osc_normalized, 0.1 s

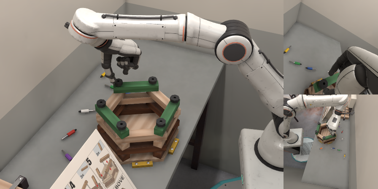R 649 -91 208, 1 -1 -100, -59 -81 0, 24, tips 17 34 176, 22 97 178, 9 61 96, -14 58 84, -31 58 75. Base. Camera 424 879 969, 11 -75 -65, -99 -15 0

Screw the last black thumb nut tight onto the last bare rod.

[-0.087, 0.010, 0.129, 0.000, 0.000, 0.000, 0.63, 0.009, 0.002, -0.003, 0.000, 0.000, 0.000, 0.000, 0.000, 0.000, 0.001, -0.009, 0.000, -0.004, 0.011, 0.012, 0.000, 0.000, 0.000]
